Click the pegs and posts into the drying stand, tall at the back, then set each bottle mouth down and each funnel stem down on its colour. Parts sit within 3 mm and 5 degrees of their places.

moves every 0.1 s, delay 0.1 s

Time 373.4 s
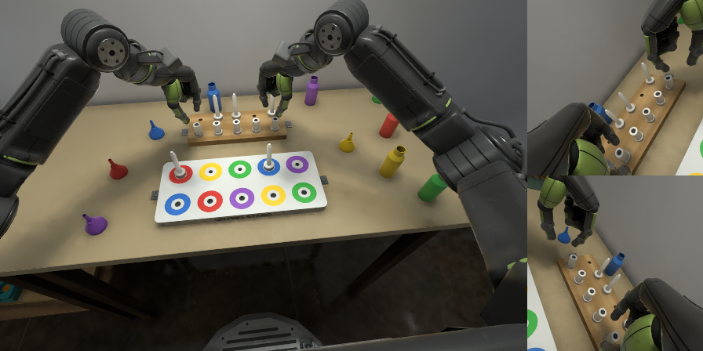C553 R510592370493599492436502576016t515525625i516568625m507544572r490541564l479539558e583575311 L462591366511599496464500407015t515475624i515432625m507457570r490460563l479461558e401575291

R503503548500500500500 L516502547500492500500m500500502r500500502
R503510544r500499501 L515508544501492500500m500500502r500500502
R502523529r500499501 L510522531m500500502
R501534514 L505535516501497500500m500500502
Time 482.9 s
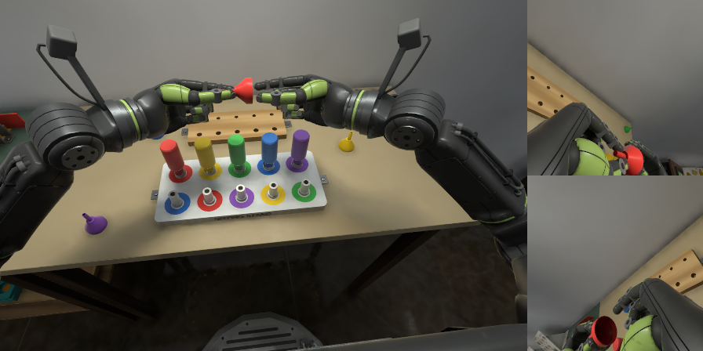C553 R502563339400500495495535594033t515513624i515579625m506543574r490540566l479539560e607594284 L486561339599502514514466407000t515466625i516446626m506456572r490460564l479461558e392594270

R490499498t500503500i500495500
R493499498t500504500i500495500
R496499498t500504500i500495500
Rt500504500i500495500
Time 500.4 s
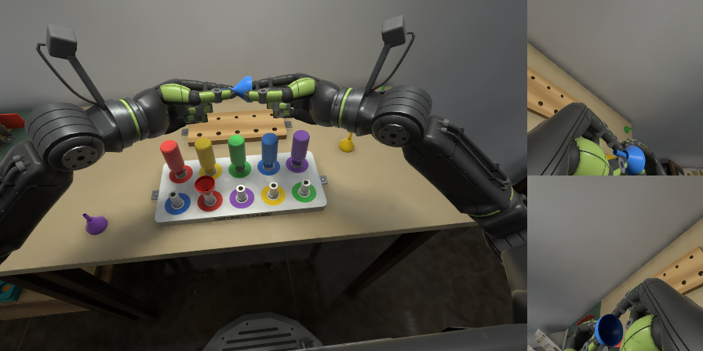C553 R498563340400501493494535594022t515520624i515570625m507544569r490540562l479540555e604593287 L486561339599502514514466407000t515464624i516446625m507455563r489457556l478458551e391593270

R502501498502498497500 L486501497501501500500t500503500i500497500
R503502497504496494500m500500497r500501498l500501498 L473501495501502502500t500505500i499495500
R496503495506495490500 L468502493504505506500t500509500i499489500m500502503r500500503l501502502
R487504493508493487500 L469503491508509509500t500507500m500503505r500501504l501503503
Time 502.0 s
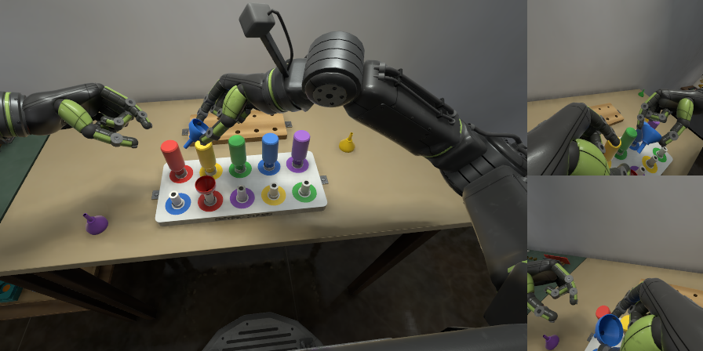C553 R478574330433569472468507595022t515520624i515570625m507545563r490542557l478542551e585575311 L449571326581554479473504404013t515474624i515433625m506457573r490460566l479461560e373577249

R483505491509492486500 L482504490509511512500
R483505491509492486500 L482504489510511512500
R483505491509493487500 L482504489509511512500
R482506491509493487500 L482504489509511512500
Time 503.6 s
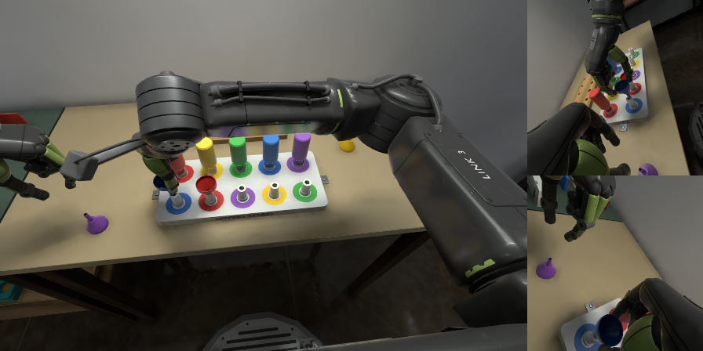C553 R459594321501600496436504577022t515520624i515570625m507545563r490542557l478542551e548558320 L415588310508599494413504451013t515474624i515433625m506457574r490460566l479461560e368564236

L501536498504504505500
L501528499
L501515500
hold
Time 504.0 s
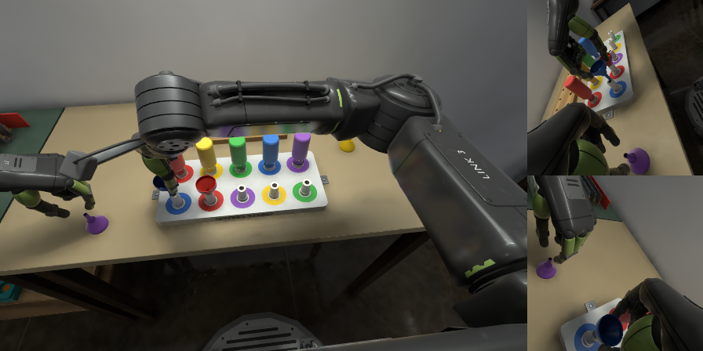C553 R459594321501600496436504577022t515520624i515570625m507545563r490542557l478542551e548558320 L415604309499600499409499458013t515474624i515433625m506457574r490460566l479461560e368563232

L502499499
hold
hold
hold
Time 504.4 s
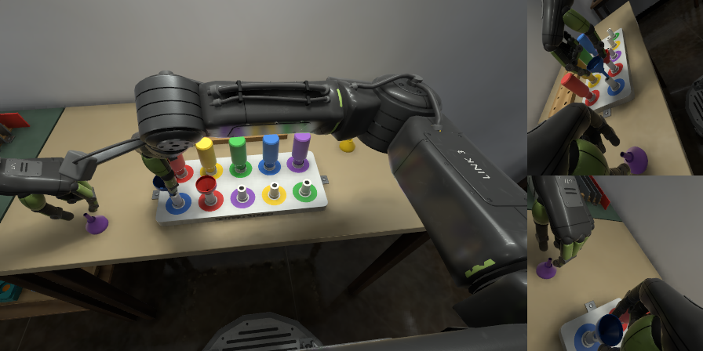C553 R459594321501600496436504577022t515520624i515570625m507545563r490542557l478542551e548558320 L415605309499600500410499457013t515474624i515433625m506457574r490460566l479461560e368564232

R502499500 L501498500
L502498500
hold
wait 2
R501501500502500500500 L501506500501500501500t501496500i500504500
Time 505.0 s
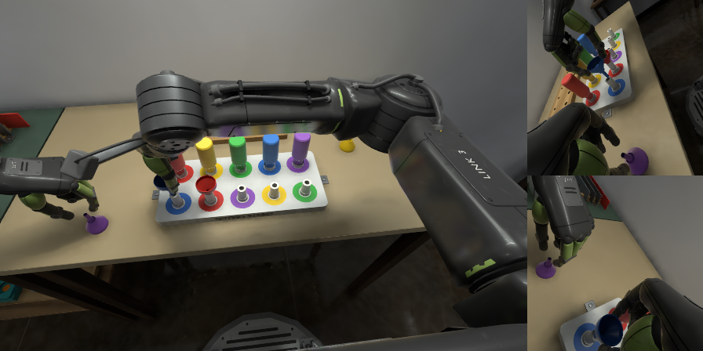C553 R459594321501600496436504577022t515520624i515570625m507545563r490542557l478542551e548558320 L415605310499600500410499457013t515474624i515433625m506457574r490460566l479461560e368564232

R501502501 L502513500
R501503501501500500500e499498500 L502513499t500496500
R501503501501500500500 L501509499t500497500i500504500
R501503500 L501504499t500497500i500504500
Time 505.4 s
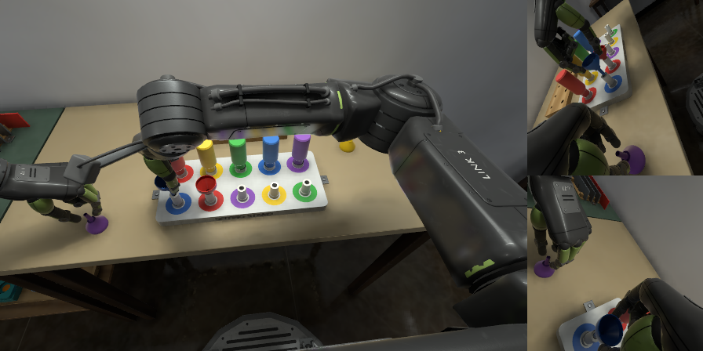C553 R459595322501600497436503577022t515520624i515570625m507545563r490542557l478542551e548558320 L415609310499600500409499457008t515470624i516437625m506457574r490460566l479461560e368565232

R502504499 Lt500497500i500504500
Lt500497500i501504500
Lt499497500i500504500
Lt500497500
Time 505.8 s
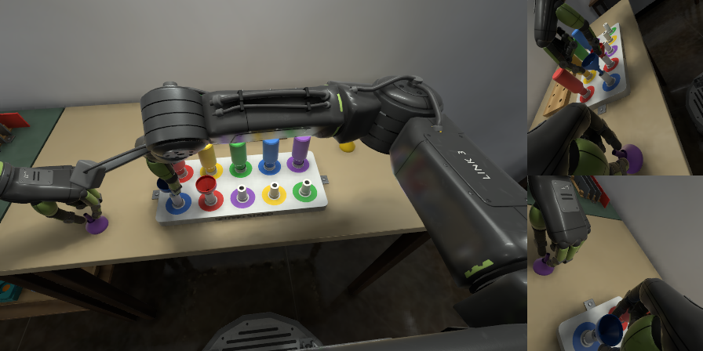C553 R459597322501600498436502577022t515520624i515570625m507545563r490542557l478542551e548558320 L415611310499600500410499457002t515467624i516441625m506457574r490460566l479461560e368565232

Lt500501500i499500500
Lt501496499i501505499m500500499r500500499l500500499
Lt501492498i502509497m500500497r500500497l500500497
R501499499 Ll501500497
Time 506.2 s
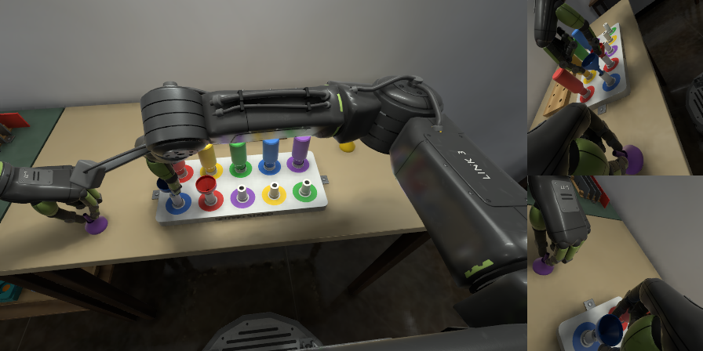C553 R459597322501600498436502577022t515520624i515570625m507545563r490542557l478542551e548558320 L415611310499600500410499457000t515464624i516445625m506457573r490460565l479461559e368565232

R500502499 Lm500500497r500500497
R500506499 Lm500500497r500500497l501499497
R501507499 Lm500500497
R501507499 Lm500500497r500500497
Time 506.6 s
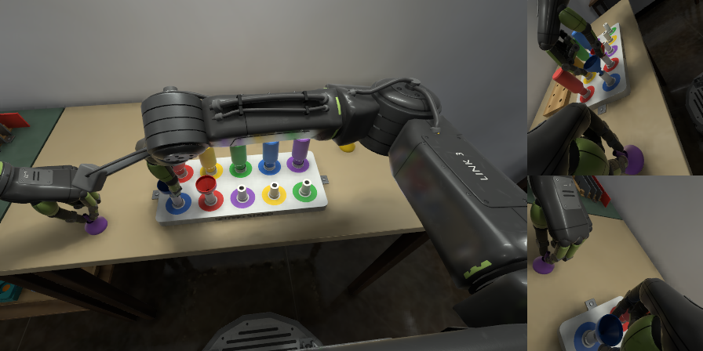C553 R459599322501600498436502577022t515520624i515570625m507545563r490542557l478542551e548559320 L415611310499600500410499457000t515464624i517446625m506457569r490460561l479461555e368565232

R501505499 Lt501492498m500500497r500499497l500500498
R501503499
Lm500500497r500499497l500500498
hold
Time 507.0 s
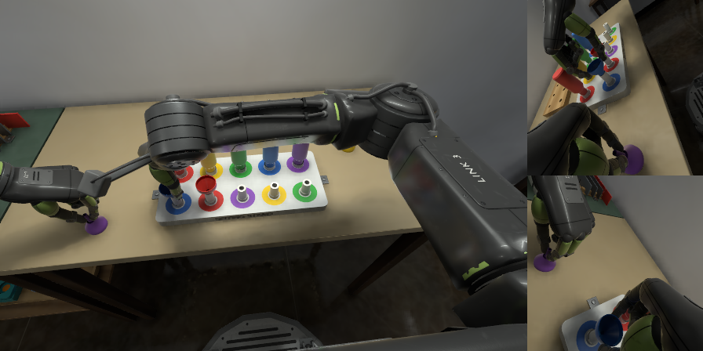C553 R459601322501600498436502577022t515520624i515570625m507545563r490542557l478542551e548561320 L415611310499600500410499457000t515463624i517445625m506457566r490459558l479460553e368565232

hold
Rt500504499i501495499 L501485500t501493498m500499498r500499499l500499499
R501499499500501500500t500501500i500499500 L501471500499498498500
Rt500498500i500502500 L500461500495494494500
R501496499t500496500i500504500 L499457500492491490500
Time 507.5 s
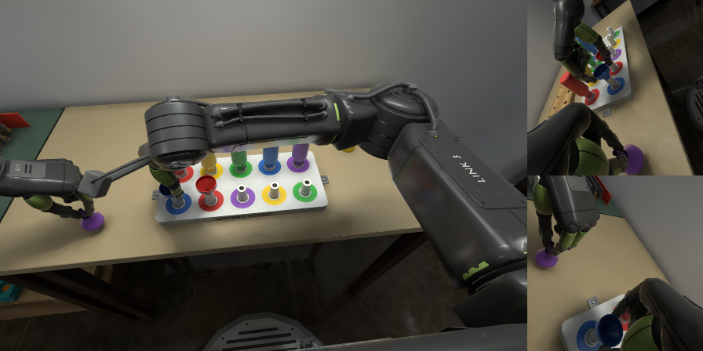C553 R459601322501600498436502577023t515519624i515570625m507545563r490542557l478542551e548561320 L415605310500600500410500456000t515463624i517445625m506456563r490458557l478459551e368564232

R501484499t500490500i500512500m500499503r500499502l500499501 L499455501491490488500
R502470499t500489500i500513500m500500506r500500504l500498504 L501457501491489488500
R504459500499501502500t500493500m500498507r500499503l500499503 L505463503491489488500
R508455502497503505500t500498500i500504500m500500506r500497504l501499506e507478502 L510471505490489489500
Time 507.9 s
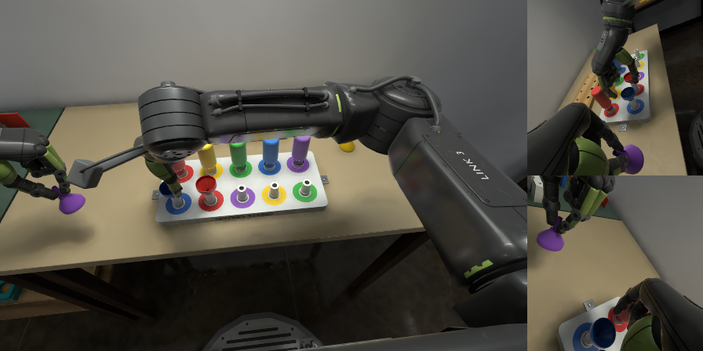C553 R459595322501600498437502577036t515511624i515581626m507544566r490541559l478541553e548557320 L415586310518598488419508443000t515463624i517445625m506456563r490458556l478459551e368564235

R514467505494505509500m500500505r500498504e520492502 L518480508490489488500
R519483507491507513500 L523488510491489488500
R521491508490508514500m500500502r500500502l500500502 L525492511491489489500
R521492508490508514500r500500502 L526493510491489489500
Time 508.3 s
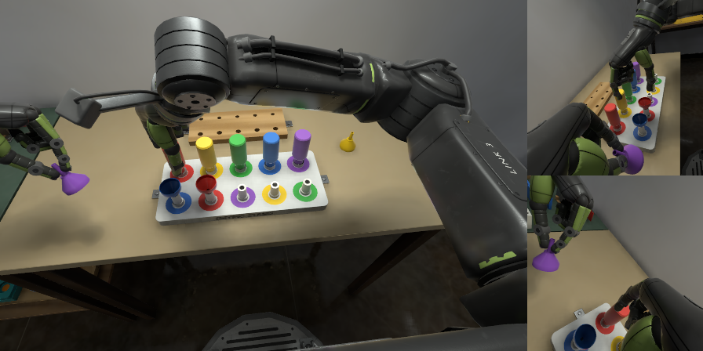C553 R464580324488599490442501582041t515509624i515585626m507544573r490539564l479540558e556554321 L423576313538590479431512428000t515463624i517445625m506456563r490458556l478459551e370567242

R520492508490508515500 L526493510491489488500
R520491507490508515500r500501501 L525494510491489488500
R520492507491508514500r500501501 L525494510491488488500
R521493508491508514500m500500501 L526494510491488488500
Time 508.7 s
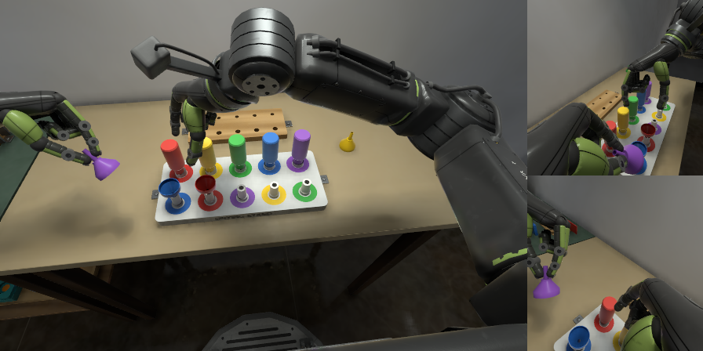C553 R471577327464591480453501588040t515509624i515585626m507543574r490540565l479540559e570563319 L434573318557578475447512416000t515463624i517445625m506456563r490458556l478459551e371571246

R521492508490508514500 L526494510491489488500e503504505
R521492507490508515500 L526494510491489488500
R520493507490508515500 L526494510491489489500
R520494507490508514500 L526494509491489489500
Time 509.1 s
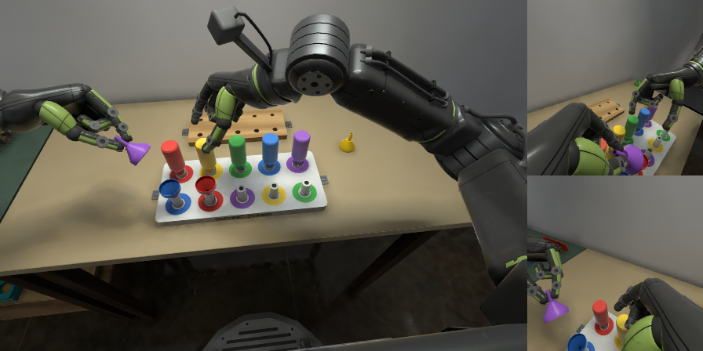C553 R479574330442577474464504593040t515509624i515585626m507543574r490540566l479540560e583571313 L446571323574563476464507407000t515463624i517445625m506456563r490458556l478459551e373574249

R520493507491508514500 L526494509492488488500
R520493506491508514500 L526495509491488488500t502493498i500506498m500499500r499499499l500499500
R520493506490508515500 L527494509491489488500
R520493507491508515500e522510481 L527493509491489488500
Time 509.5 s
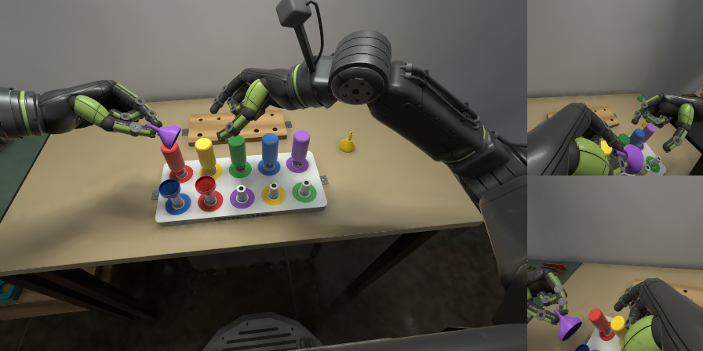C553 R487571333424559473475511596040t515509624i515585626m507543575r490540566l479540560e594578305 L458568328588545483481498402000t516463624i517445625m506455563r490458556l478459551e375577252

R520494507491508514500 L527494509491488488500
R520494506490508515500 L527495509491488489500
R519494506490508515500 L527495508491489488500
R519494506491508514500 L526494508491489488500
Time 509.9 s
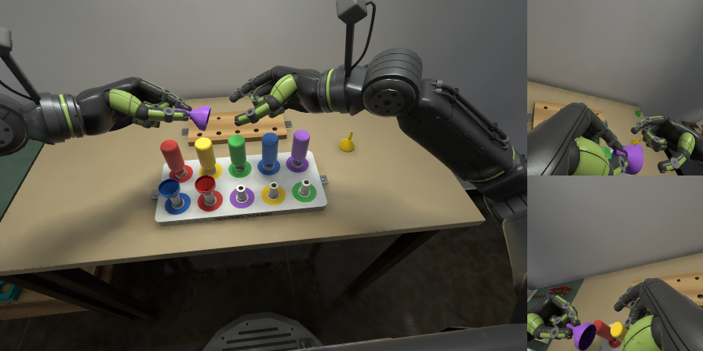C553 R495567336410536477484520597040t515509624i515585626m507543575r490540566l479540560e603583296 L470565333596527493497486401000t516463624i516445625m506455563r490457556l478458551e377580258

R519494505491508514500 L526494508490489488500
R518494505491507514500 L526494508491489489500
R515495505492506513500 L522495507492490490500
R511496503494505510500 L517496505494492492500
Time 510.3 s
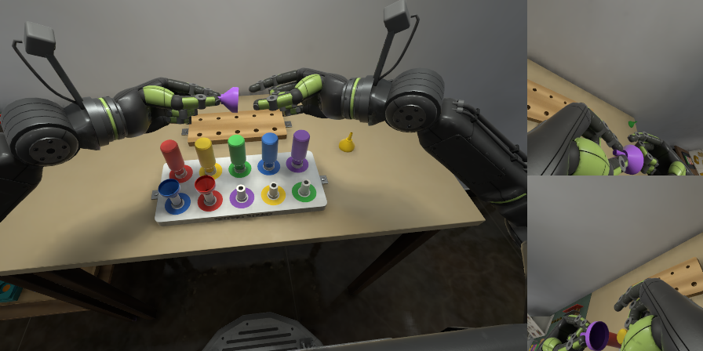C553 R502564339402513485490531595040t515509624i515585626m507543575r490540566l479540560e609586288 L482562337599509507509472404000t516463624i516445625m506455563r490457556l478458551e384586266

R506497501497503505500 L509497503497495496500
hold
hold
hold
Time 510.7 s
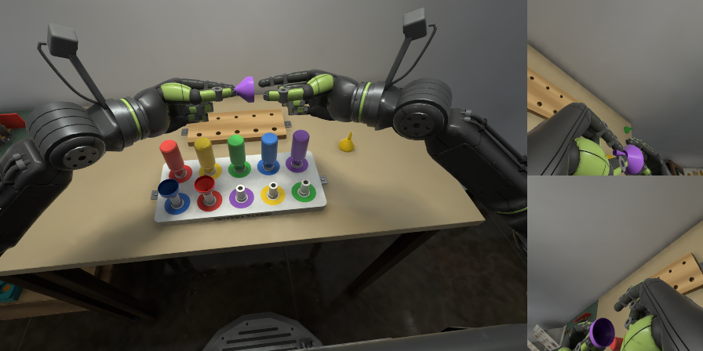C553 R505563341401503490492535593040t515509624i515585626m507543575r490540566l479540560e610588284 L486561339599502514514466407000t516463624i516445625m506455563r490457556l478458551e390591270

hold
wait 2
R499499498 L499500498
hold
R499499499
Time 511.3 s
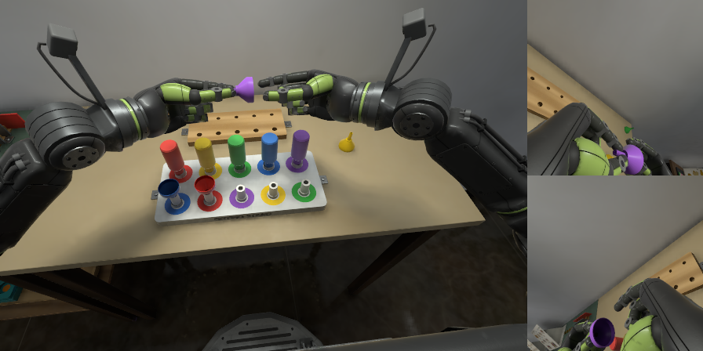C553 R505563340401503490492535593040t515509624i515585626m507543575r490540566l479540560e610588284 L486561339599503514514466407000t516463624i516445625m506455563r490457556l478458551e390591270

Lt500493498
hold
R498500499500500501500t500505500i500496500
R493502500499499502500
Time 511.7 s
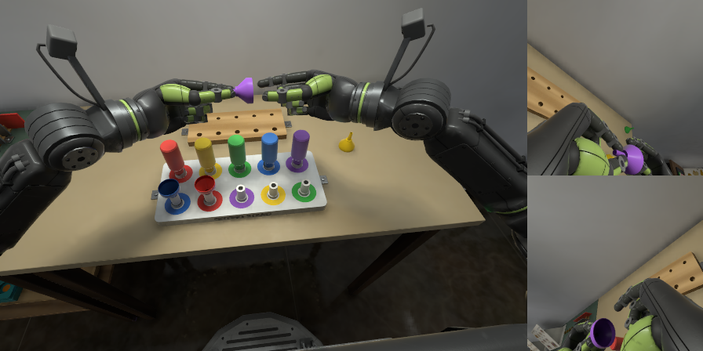C553 R505563340401503490492535593040t515509624i515585626m507543575r490540566l479540560e610588285 L486561339599503514514466407000t516463624i516445625m506455563r490457556l478458551e390591270

R489502500499498502500i500496500
R488500499t500503500i500495500
R490499498t500503500i500495500
R492499497t500503500i500495500
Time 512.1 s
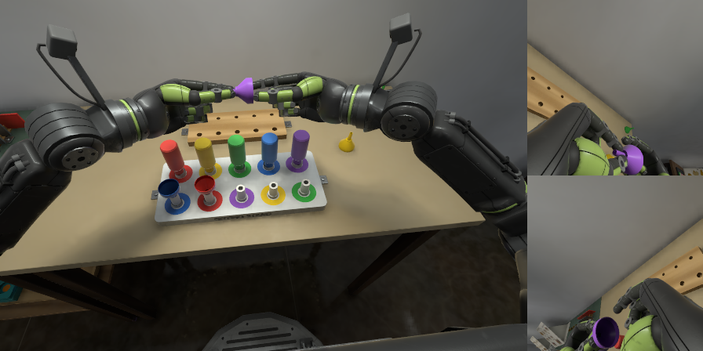C553 R501564341401501488489535593033t515514624i515580626m507543575r490540566l479540560e607591286 L486561339599503514514466407000t516463624i516445625m506455563r490457556l478458551e390591270

R495499497t500504500i500494500
Rt500504500i500494500
Rt500504500i500494500
Rt500504500i500494500
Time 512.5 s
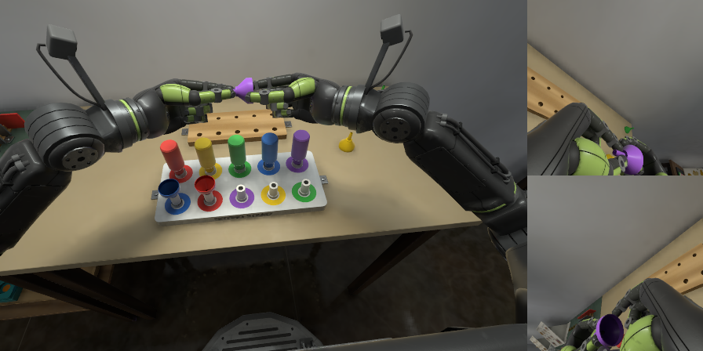C553 R499564340401501488489535593025t515518624i515573626m507543575r490540566l479540560e605592288 L486561339599503514514466407000t516463624i516445625m506455563r490457556l478458551e390591270

Rt500504500i500494500
Rt500502499i500497499
Rt500506499i501493498m500500498r500500498l500500499
Rt501509498i502490497m500500497r500500497l500500497
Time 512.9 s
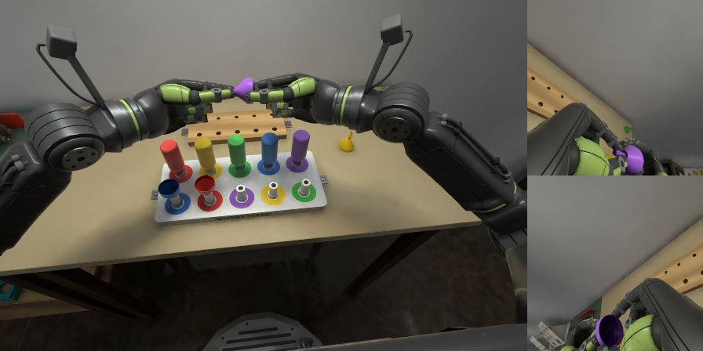C553 R499564340401501488489535593022t515520624i515570626m507543574r490540566l479540559e605592288 L486561339599502514514466407000t516463624i516445625m506455563r490457556l478458551e390591270

Ri501491498l501500497
R500499499m500500497r500500497 Lt500497499i500503499
R500500499m500500497r500500497l501501498 L500500499t500499500i500500501
R502501499501499499500m500500497l500500498 L494500498t500502500i500498500
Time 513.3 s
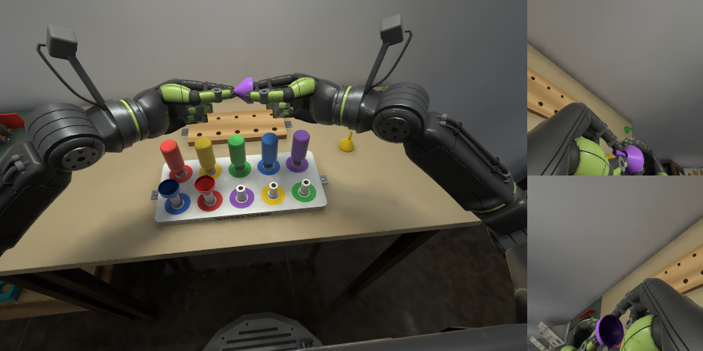C553 R498564340401501488489535593021t515520624i515569625m507544571r490540562l479540557e605592288 L486561339599503514514466407000t515463624i516444625m506455563r490457556l478458551e390591270

R507502499503498496500i501491498m500500497r500500497l500500498 L485500497t500504500i500496500
R507502497506496492500t500509499m500500497l500500498 L476499497500501502500t500511500i499489499m500500502r500501502l500501501
R502503495508494489500m500500497r500500497l500501498 L471498496501502507500t500522500i499477500m500502506r501503503l500500503
R497503494509493487500 L471497497502503511500t500521500i499478500m500501504r500502506l501502505
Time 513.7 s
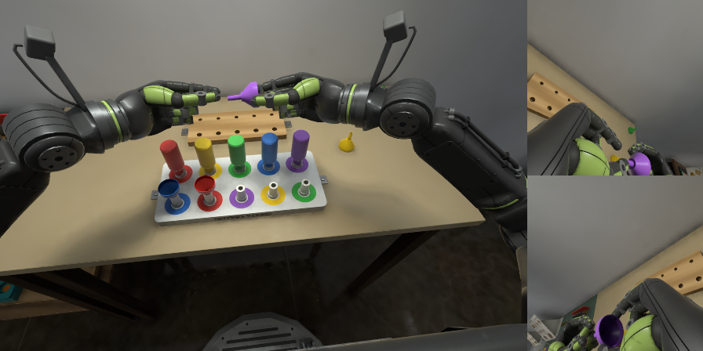C553 R501566339402510484487531594021t515520624i515569625m507544567r491540559l479540554e607589287 L478562338599505513514466407009t515470624i516437625m506455564r490458557l478459552e385588265

R495504494509492486500m500500497r499501498l500501498 L476497497502504513500m500501507r500501504l501501503
R495504494509492485500 L482497498501504512500m500500506l501502504
R495504494510493485500 L487498498501503510500i500498500r500500502
R495504493510493486500m500501499r500501499l500501499 L492498498501502506500m500500503r500500502l501501503
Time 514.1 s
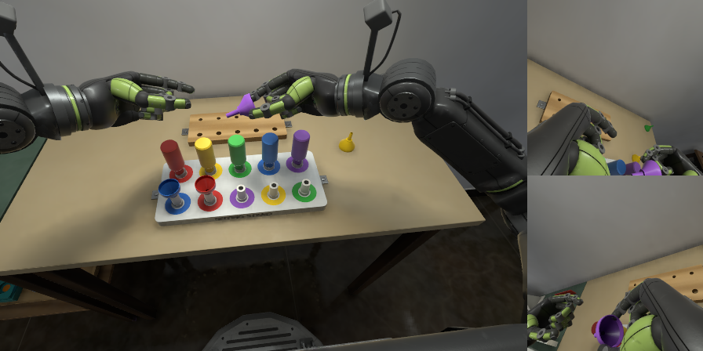C553 R499569337409533475482521596021t515520624i515569625m507544564r490541557l478541552e607583292 L468561337597523509515471405035t515488624i515418625m506456572r490460562l479461557e378578261

R495503492510492486500 Lr500500502l500500502
R495503493509492486500 Lr500500502
R495504493509492486500r500502499 Lr500500502l500500501
R495504493510492486500 Lr500500502
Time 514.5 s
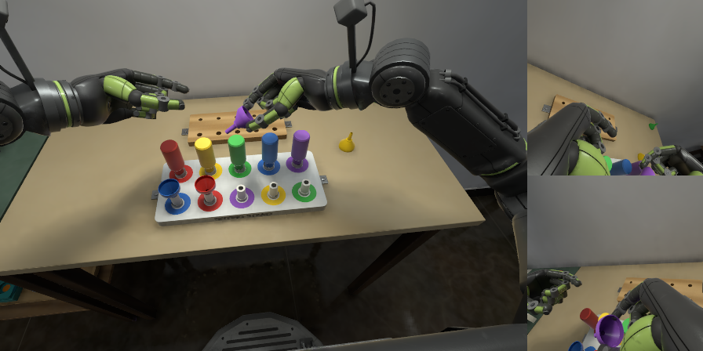C553 R498571334422555471474513596022t515520624i515569625m507545563r490542556l478542551e604579298 L467561337596526508515472405036t515488624i515418625m506456574r490460564l478461559e377576260

R495504492510493486500
R495505492509493486500
R495505492509492486500
R495504492510492486500
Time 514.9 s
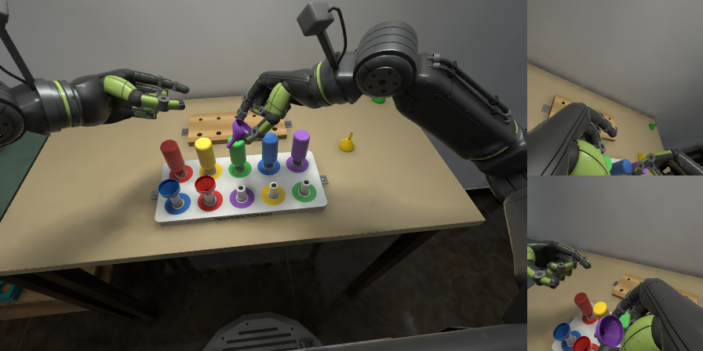C553 R496575331440575472464507593022t515520624i515569625m507545563r490543556l478542551e599574303 L467561337596526508515472405036t515488624i515418625m506456574r490460566l479461559e377576260

R494504492510492486500
R494505492509493486500
R495505492509493486500
R495505491510492486500
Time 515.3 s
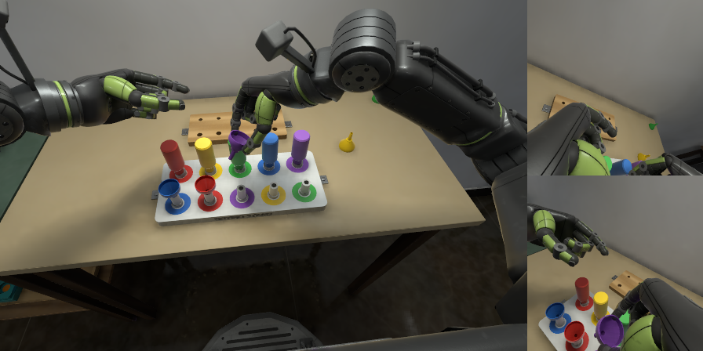C553 R494578329461589477454503589022t515520624i515569625m507545563r490543556l478542551e593568309 L467561337596526508515472405036t515488624i515418625m506456574r490460566l479461559e377576260

R495506491510492486500
R495507491509492486500
R495508492509493486500
R496513493509493487500
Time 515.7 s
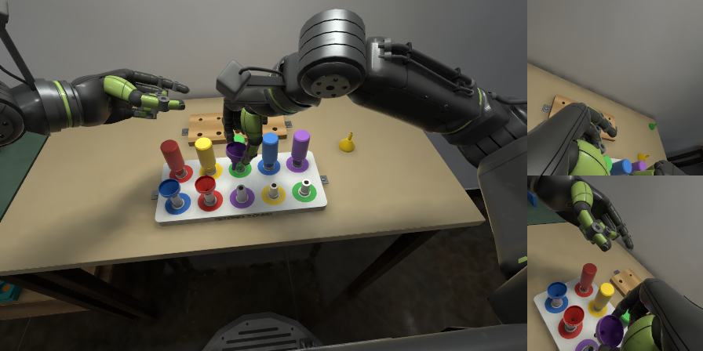C553 R493581326484598486444502583022t515520624i515569625m507545563r490543556l478542551e586563314 L467561337596526508515472405036t515488624i515418625m506456574r490460566l479461559e377576260

R498520494508494489500
R499524495506495491500
R499524496505495492500
R500518497504497494500e494503501
